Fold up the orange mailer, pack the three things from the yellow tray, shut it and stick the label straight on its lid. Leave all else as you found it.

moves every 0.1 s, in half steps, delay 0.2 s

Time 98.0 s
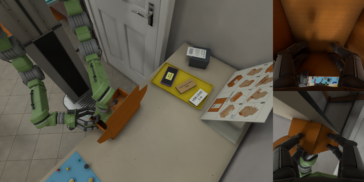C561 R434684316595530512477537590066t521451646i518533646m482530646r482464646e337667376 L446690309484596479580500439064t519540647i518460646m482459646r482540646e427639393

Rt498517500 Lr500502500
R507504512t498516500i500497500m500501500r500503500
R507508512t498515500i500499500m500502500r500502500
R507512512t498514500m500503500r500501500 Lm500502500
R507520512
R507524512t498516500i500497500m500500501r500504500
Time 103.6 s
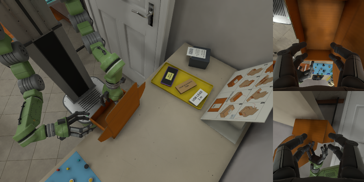C561 R426678307581542540448521583062t519460646i518538646m482538646r482462646e347662352 L460668329484595474584499446064t519540647i518460646m482460647r482540647e431636406

R490494487504490522500 L499502563484470504500
R497504503498506522500 L499502563484470504500
R500512517494518524500 L501502562485468506500
R504514522492522524500 L502502561485468506500
R504516522492524524500 L502502559485470506500
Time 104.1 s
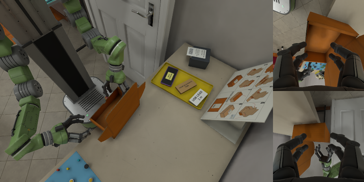C561 R424678304570556545442508581064t519460647i518540646m482540647r482460646e350658346 L461668345491590457596497472064t519540647i518460646m482460647r482540647e422646425

R506516521492524524500 L503502557485470506500
R505518519492524524500 L504504554484470504500
R505518519492524524500 L503512551484474504500
R505516519494522522500 L501540536491482504500
R505514517495520519500 L501566519496490501500
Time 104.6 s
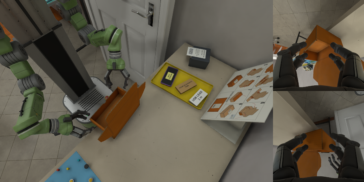C561 R425684309561576523463502593064t519460647i518540646m482540647r482460646e348661356 L462670361502581442600499502064t519540647i518460646m482460647r482540647e410653441

R504508511496514512500 L500572506498496501500
R502502506498506505500 L499562503
R499502503499500503500 L498534501
R498500501 L498510501
hold
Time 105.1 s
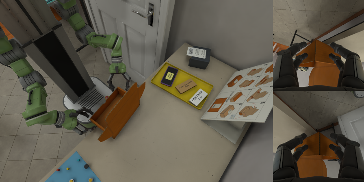C561 R426686311556581516470502595064t519460647i518540646m482540647r482460646e348661360 L463685362503581441600500505064t519540647i518460646m482460647r482540647e405658446

hold
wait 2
R507504502 L500504494
R519508503 L505510485
R527508509500504500500 L518510486500502500500
R535506512500506500500 L536504493500506500500
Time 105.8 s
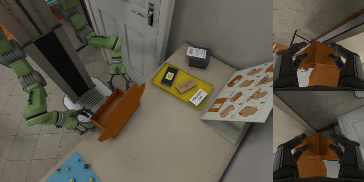C561 R427686311556581516470502595064t519460647i518540646m482540647r482460646e349661359 L463686361503581441600500505064t519540647i518460646m482460647r482540647e406658445

R539502517500508500500 L547502499500508500500
R540500521500510500500 L555500504499510498500
R540498521499510498500 L558498505499510498500
R540498519499510498500 L554498507500508500500
R534498517500508500500 L547498505500508500500
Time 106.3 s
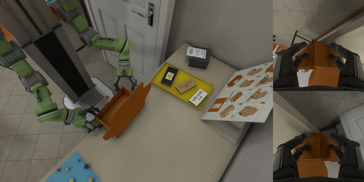C561 R437688315557581513477501597064t519460647i518540646m482540647r482460646e351662360 L474687359499581441600500498064t519540647i518460646m482460647r482540647e416657439

R527498513500506500500 L536498505
R514498508 L519498503499502498500
L505498502
L498498501
hold
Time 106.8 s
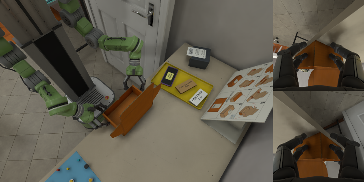C561 R445688318558581509482501598064t519460647i518540646m482540647r482460646e353662360 L484687360496580441600500493064t519540647i518460646m482460647r482540647e422656436

hold
hold
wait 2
R497498499 L496498501
hold
hold
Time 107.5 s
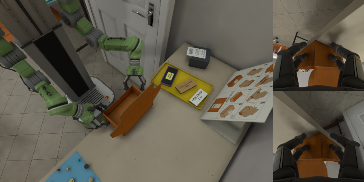C561 R445688318558581509482501598064t519460647i518540646m482540647r482460646e353662360 L484687360496580441600500493064t519540647i518460646m482460647r482540647e422656436

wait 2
B501500500
B503501500
B505501500
B506501500
B507501500
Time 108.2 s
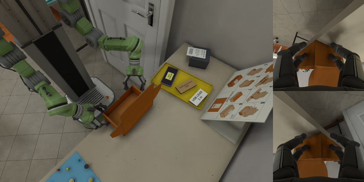C561 R445688317558581509482502598064t519460647i518540646m482540647r482460646e354662359 L484687360496580441600500493064t519540647i518460646m482460647r482540647e423656435

B509502500
Lm500501499 B510502500
B510502500
L500500500 B509502500
B510502500
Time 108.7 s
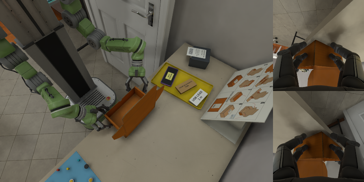C561 R449688315558581509482502598064t519460647i518540646m482540647r482460646e359662357 L488687357496580441600500493064t519540647i518460646m482460647r482540647e427656433

B510501500
Lm500500501 B509501500
B508502499
B508502499
B507501500
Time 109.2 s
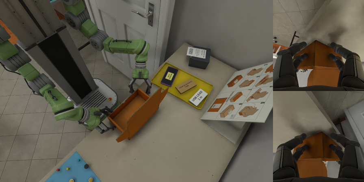C561 R453688312558581509482501598064t519460647i518540646m482540647r482460646e363662354 L493687354496581441600500493064t519540647i518460646m482460646r482540647e432656430

B505501501
B504501500
hold
B501500500
B501500500
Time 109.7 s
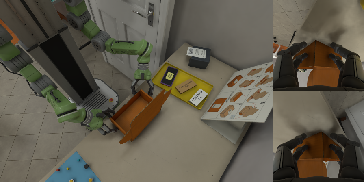C561 R456688310558581509482501598064t519460647i518540646m482540647r482460646e365662353 L495687353496580441600500493064t519540647i518460646m482460647r482540647e434656428

B503500500
B504501500
B506501500
B507501500
B508501500
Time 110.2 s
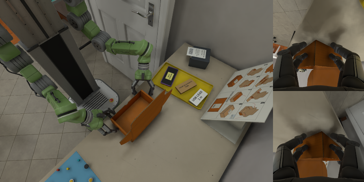C561 R457688309558581509482502598064t519460647i518540646m482540646r482460646e367662352 L497687352496580441600500493064t519540647i518460646m482460647r482540647e436656427

Lm500500499 B509502500
B510502500
B510502500
B510502500
B509502500
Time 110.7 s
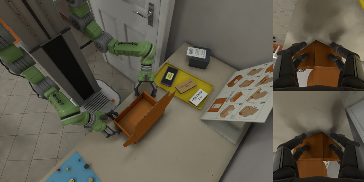C561 R462688306558581509482501598064t519460647i518540646m482540646r482460646e371662349 L501687349496580441600500493064t519540647i518460646m482460646r482540647e440656425

B509502500
B509501499
B508501499
B506501500
B505501500
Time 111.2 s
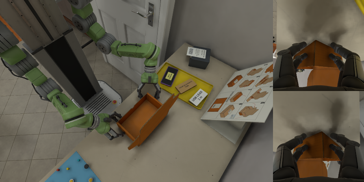C561 R465688304558581509482502598064t519460647i518540646m482540647r482460646e375662346 L505687347496580441600500493064t519540647i518460646m482459646r482540647e444656422

Lm500501501 B504501500
hold
L498498501
B501500500
B503500500
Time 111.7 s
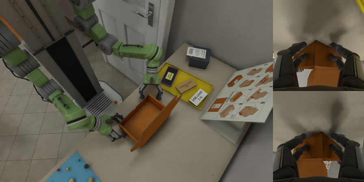C561 R467688303558581509482501598064t519460647i518540646m482540646r482460646e376662346 L507687345496580441600500493064t519540647i518460646m482460647r482540647e445656421

B505501500
B506501500
B507502500
B508502500
Lm500500499 B509502500
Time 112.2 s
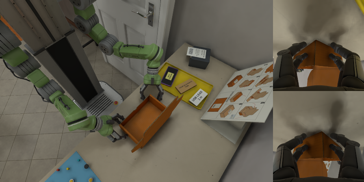C561 R470688301558581509482501598064t519460647i518540646m482540646r482460646e379662344 L509687344496580441600500493064t519540647i518460646m482460647r482540647e448656420

B510501500
B510501500
B510502500
B510502500
B509502500
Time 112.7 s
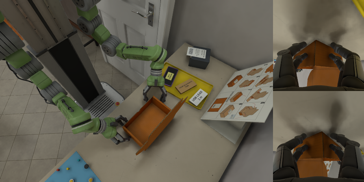C561 R474688299558581509482501598064t519460647i518540646m482540646r482460646e383662341 L513687341496580441600500493064t519540647i518460646m482460646r482540647e452656417

B508502500
B508502500
B507501500
B505500500
B504500500
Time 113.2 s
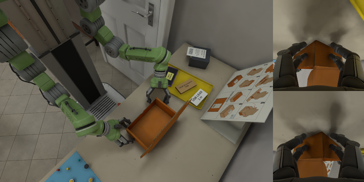C561 R478688296558581509482502598064t519460647i518540646m482540647r482460646e387662339 L517687339496580441600500493064t519540647i518460646m482460646r482540647e456656415

Lm500500501
hold
B502501499
B504501499
B507501500
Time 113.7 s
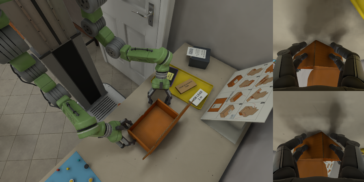C561 R479688295558581509482502598064t519460647i518540646m482540647r482460646e388662338 L518687338496580441600500493064t519540647i518460646m482459647r482540647e457656414

B508502501
R500500500 B509502500
B509502500
Lm500501499 B508501500
B506501500
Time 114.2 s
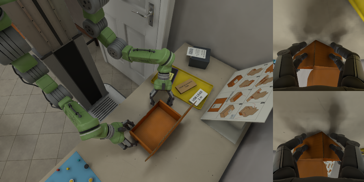C561 R483688293558581509482501598064t519460647i518540646m482540646r482460646e392662336 L522687336496580441600500493064t519540647i518460646m482459647r482540647e461656412

hold
hold
hold
hold
hold
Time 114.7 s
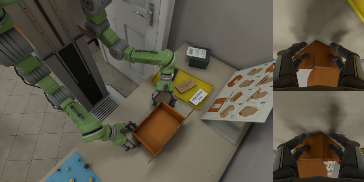C561 R484688292558581509482502598064t519460647i518540646m482540647r482460646e393662335 L523687335496580441600500493064t519540647i518460646m482460646r482540647e462656411

hold
R486492501500502500500 L501488513500502500500t500505500i500495500m500495500r500505499
R470484501502504499500 L501472523502504499500t500511500i500490500m500489500r500511499
R462480502502504499500 L501454530504506499500t500514500i500486500m500485501r500514500
R463482504503504501500 L505444535508508499500t500511500r500511500
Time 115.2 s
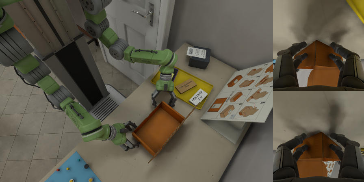C561 R481686292558581509484501599064t519460647i518540646m482540647r482460646e391662336 L524684337495581441600500491072t519544647i518456647m482456646r482544647e462655411

R475488501 L514458552519512495500m500494500
L525482574529516493500
L527496586533518491500
L529498590535518491500
L529498590535520491500
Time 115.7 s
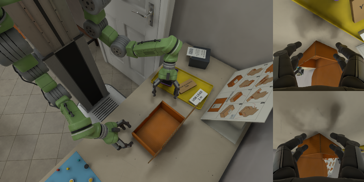C561 R476684293558581509486500599064t519460647i518540646m482540647r482460646e389661338 L528676351494589455598498481094t519555647i518445647m482445647r482554647e467648411

Re502502499 L527498592535520491500e511462502
Re502504499 L527498590535520491500e504460505
L526500589535518491500
L521500576531516490500
L515500556523512493500
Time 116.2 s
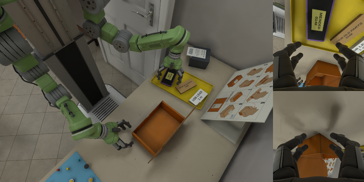C561 R476684293558581509486500599064t519460647i518540646m482540647r482460646e389662338 L535676376496599486593498463094t519555647i518445647m482445647r482555647e470640412

L508500531514508497500
hold
L499498503502500499500
hold
L498502501t500495500i500503500m500503500r500497500
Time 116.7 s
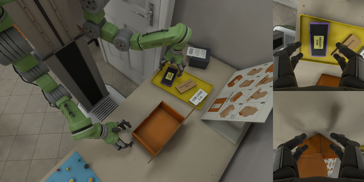C561 R476684293558581509486500599064t519460647i518540646m482540647r482460646e389662337 L539676387500600500590500456094t519555647i518445647m482445647r482555647e471640412

L499520503i500505500m500505500r500495500
L500538504t500495500
L502554506t500486500i500521500m500521500r500479500
L501560504t500499500i500501500m500501500r500499500
L499550503t500492500i500516499m500516499r500485499
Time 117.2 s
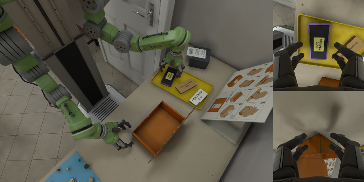C561 R476684293558581509486500599064t519460647i518540646m482540647r482460646e389662337 L539684388499600500590501456079t519548647i518452647m482452647r482547647e471646412

L498530501t500506500i500492500m500492500r500509500
L498514501i500493500m500493500
L496508501i500491500m500491500r500509500
Li500493500m500493500r500507500
Li500494500m500494500
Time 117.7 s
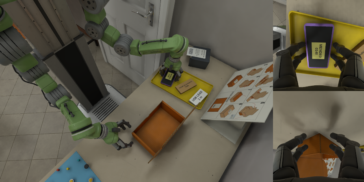C561 R476684293558581509486500599064t519460647i518540646m482540647r482460646e389662337 L539691388500600500590500456079t519548647i518453647m482453647r482548647e470650412

Lt500496500i500502500m500501500r500499500
L496506501t500494500i500507500m500509500r500490500
L496508501i500511500m500511500r500489500
Li500505500
L498510501i500505500m500505500r500495500
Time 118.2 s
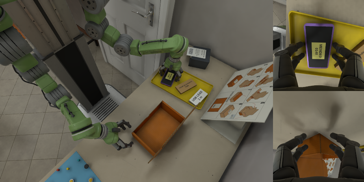C561 R476684293558581509486500599064t519460647i518540646m482540647r482460646e389662337 L539691388500600500590500456074t519544647i518453646m482454646r482546646e470650412

Li500505500m500505500r500495500
Lt500505499
hold
L496508501t500493499i500510500m500509500r500490500
L496502501t500484499i500519498m500519498r500481498
L496492501t500479498i500526496m500526496r500473496
